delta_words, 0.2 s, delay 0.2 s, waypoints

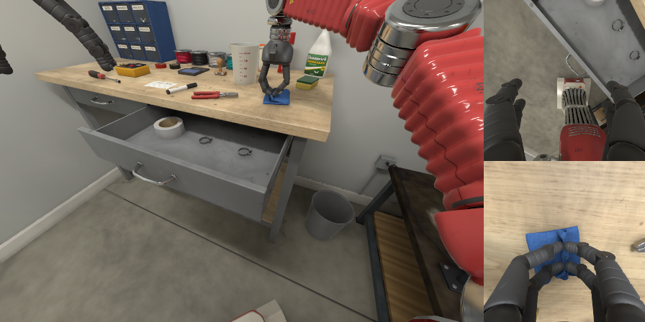R 109 199 597, 0 100 0, -95 0 30, 0, tips 19 -9 144, 18 7 143, -18 7 143, -18 -8 143. L -305 57 306, 0 100 0, 93 0 36, 126, tips 18 74 147, 18 -74 147, -18 -74 147, -18 74 147. Camera 1129, 0 66 75, 100 0 0

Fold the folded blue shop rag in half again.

R left 2 down 1 near 2 ccw 2t500495500i500503500m500502499r500499499 L right 0 tipaway 0
